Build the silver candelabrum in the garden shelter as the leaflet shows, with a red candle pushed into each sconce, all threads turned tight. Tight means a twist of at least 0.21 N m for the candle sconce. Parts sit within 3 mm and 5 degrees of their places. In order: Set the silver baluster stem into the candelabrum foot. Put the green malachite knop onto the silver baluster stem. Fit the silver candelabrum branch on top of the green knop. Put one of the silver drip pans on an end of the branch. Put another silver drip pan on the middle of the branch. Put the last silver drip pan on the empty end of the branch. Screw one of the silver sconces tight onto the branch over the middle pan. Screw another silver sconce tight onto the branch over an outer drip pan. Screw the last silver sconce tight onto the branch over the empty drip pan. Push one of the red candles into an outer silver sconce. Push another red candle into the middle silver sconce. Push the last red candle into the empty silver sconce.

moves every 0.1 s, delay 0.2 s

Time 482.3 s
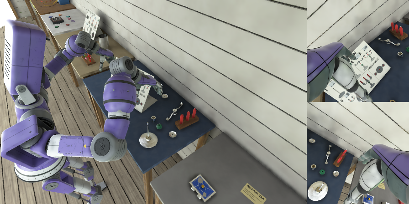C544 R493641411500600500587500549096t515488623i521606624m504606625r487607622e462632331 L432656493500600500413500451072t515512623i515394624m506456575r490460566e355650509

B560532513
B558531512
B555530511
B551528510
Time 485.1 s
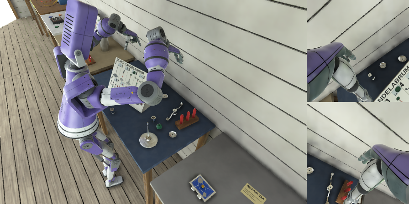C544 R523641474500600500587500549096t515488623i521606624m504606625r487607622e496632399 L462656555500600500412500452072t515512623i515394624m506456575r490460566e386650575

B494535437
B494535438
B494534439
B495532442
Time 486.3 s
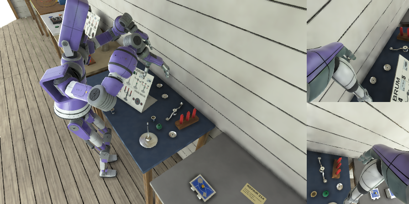C544 R502641448500600500600500508096t515488623i521606624m504606625r487607622e444632391 L481656548500600499400500492072t515512623i515394624m506456575r490460566e420650597

hold
hold
R497488499 L503497511498501500500t500499500i500501500
R493476496 L507495522495502500500t500494502i500506502
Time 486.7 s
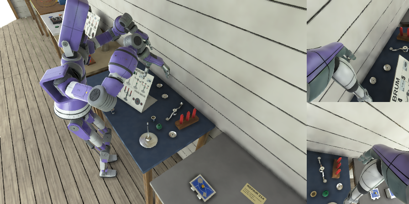C544 R502641448500600500600500508096t515488623i521606624m504606625r487607622e444632391 L481656547500600499400500492072t515512623i515394624m506456575r490460566e420650597

R484468491 L509500530489503500500t500489501i500511501
R476468486e485480491 L508509534485505500500t500485501i500515501
R470470481e476476484 L506515536483505499500i500511500
R466473477e473480481 L505518536482505499500t500490500i500510500
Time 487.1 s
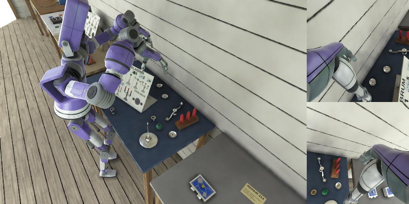C544 R497631445500600500600500508096t515488623i521606624m504606625r487607622e443628391 L484656556500599488400499496058t515503625i515404626m506456575r490460566e415651600

R464477476e471485480 L502523532483505500500t500495500i500505500
R465478476e470485482 L500526528483505500500t500495500i500504500
R466478476e471487483 L498532525483505501500t499500500i499500500
R468482478e473490487 L497536520485505502500t500494500i500507500m500500499r500500499
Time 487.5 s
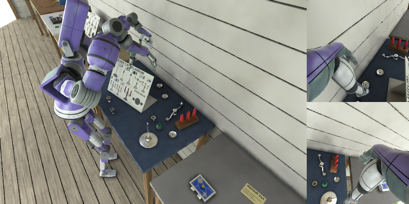C544 R483620436501600500600499508096t515488623i521606624m504606625r487607622e432620383 L485664570498593463400500505041t515492625i515416626m506456575r490460566e401656607

R474485482e480493491 L500536513491503501500t500500499i500502500m500500499r500499500
R482489486e487497494 L503537509497500500500t500497500i500504500
R491495492 L505539507t500501500i500498500m500500501r500500501
R496495498 L506532507t500499500
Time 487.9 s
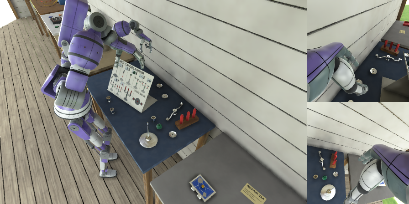C544 R470613427500600500600500508096t515488623i521606624m504606625r487607622e420615377 L485679577494585447401500510036t515489624i515420626m506456574r490460566e393659608

L506537507
L507536507
L507536507
L506535507
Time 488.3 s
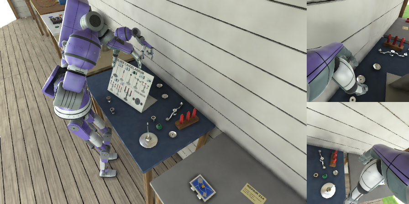C544 R469611425500600500600500508096t515488623i521606624m504606625r487607622e419615376 L487695580495585447400500510036t515488624i515418626m506456575r490460567e392664608

L506534506
L506535506
L506535507
L506534507e510513492
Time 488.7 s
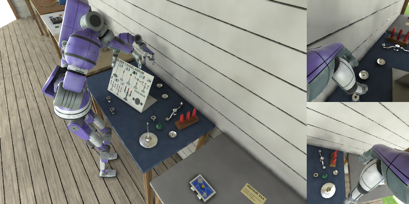C544 R469611425500600500600500508096t515488623i521606624m504606625r487607622e419615376 L490710583495585447400500510036t515488624i515418626m506456575r490460567e395670606

L506532506e510511492
L505525505
R501501500 L502516503
L501505501
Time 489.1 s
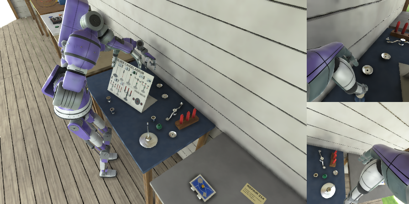C544 R469611425500600500600500508096t515488623i521606624m504606625r487607622e418615376 L492724586495585447400500510036t515488624i515418626m506456575r490460567e399676602

hold
hold
R500489500 L497484497
R500478500 L494468494
R499469500 L492455492
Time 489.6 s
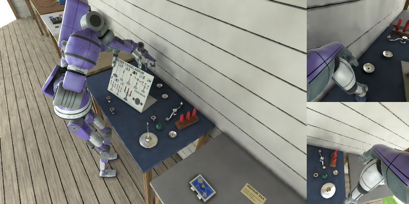C544 R469611425500600500600500508096t515488623i521606624m504606625r487607622e418615376 L493727587495585447400500510036t515488624i515418626m506456575r490460567e400678601

R499468500 L491451490
R500476500 L491446490
R501489500 L490447490
R501496500 L491446489
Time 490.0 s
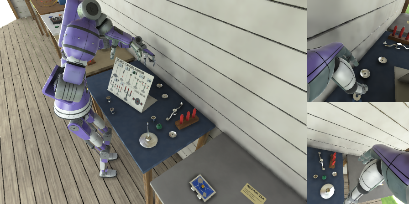C544 R469599425500600500600500508096t515488623i521606624m504606625r487607622e420608381 L490709583495585448400500509036t515488624i515418626m506456575r490460567e395670606

L490446490
L487451496497501500500
L485460503493501501500
L486488512490500501500
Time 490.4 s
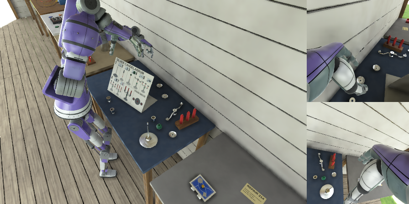C544 R469596425500600500600500508096t515488623i521606624m504606625r487607622e421606383 L486686579495585448400500509036t515488624i515418626m506456575r490460567e392662608

L490514517489500501500e486495503
L498531515493500501500
L504537511
L507539507
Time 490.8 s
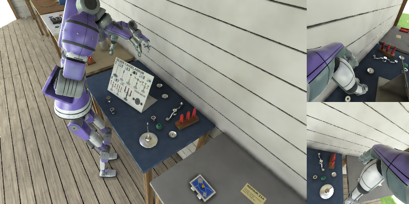C544 R469596425500600500600500508096t515488623i521606624m504606625r487607622e421606383 L480679582494578438400500510036t515488624i515418626m506456575r490460567e387658610

L507537507
L506538507
L506538508
L507538508
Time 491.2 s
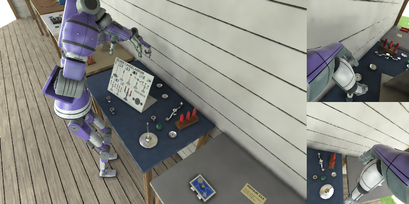C544 R469596425500600500600500508096t515488623i521606624m504606625r487607622e420606383 L482695586494576436400500510036t515488624i515418626m506456575r490460567e388664609

L507538507
L507537507
L507538508
L506533507
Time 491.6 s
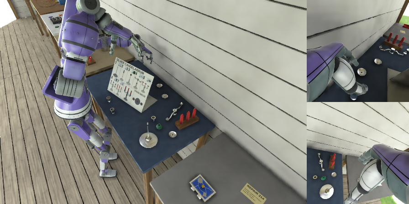C544 R469596425500600500600500508096t515488623i521606624m504606625r487607622e420606383 L485711589494576436400500510036t515488624i515418626m506456575r490460567e393672606

L505527505e513510492
L503516503e508504496
hold
hold
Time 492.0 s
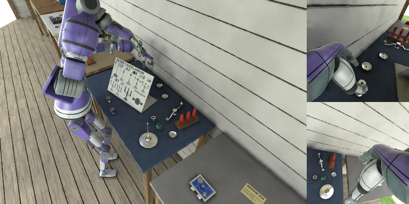C544 R469596425500600500600500508096t515488623i521606624m504606625r487607622e420606383 L487726592494576436400500510036t515488624i515418626m506456575r490460567e399679601

hold
L500507498
L500514495
L500519493
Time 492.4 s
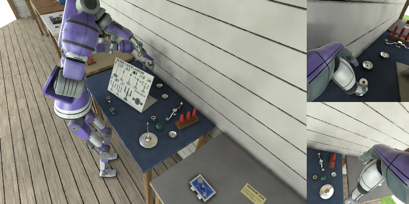C544 R469596425500600500600500508096t515488623i521606624m504606625r487607622e421606383 L488727593494577436400500510036t515488624i515418626m506456575r490460567e400679601

L499521492
L499522492
L499521493
L500517494
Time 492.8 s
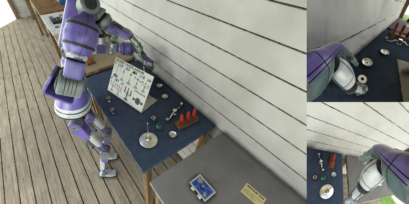C544 R469596425500600500600500508096t515488623i521606624m504606625r487607622e421606383 L488735590494577436400500510036t515488624i515418626m506456575r490460567e400682599

L500512496
L500506497
hold
hold
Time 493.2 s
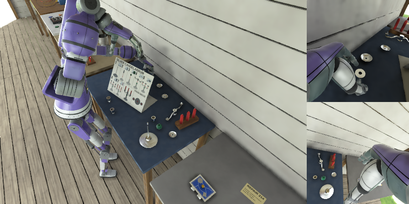C544 R469596425500600500600500508096t515488623i521606624m504606625r487607622e421606383 L487742587494577436400500510036t515488624i515418626m506456575r490460567e401686597

hold
Lt500495500i500505500
hold
Lt500495500i500505500
Lt500496500i500505500
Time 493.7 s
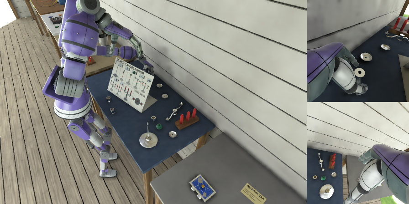C544 R469596425500600500600500508096t515488623i521606624m504606625r487607622e421606383 L487743587494577436400500510032t515486624i515421626m506456575r490460567e401686597

Lt500496500i500505500
Li500506500
Lt500496500i500506500
Lt500496500i500506500
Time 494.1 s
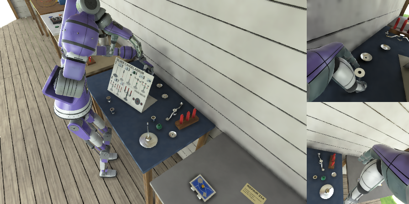C544 R469596425500600500600500508096t515488623i521606624m504606625r487607622e421606383 L487743587494577436400500510024t515481624i515427626m506456575r490460567e401686597

Lt500496500i500506500
Lt500496500i500506500
Lt500496500i500506500
Lt499496500i500506500
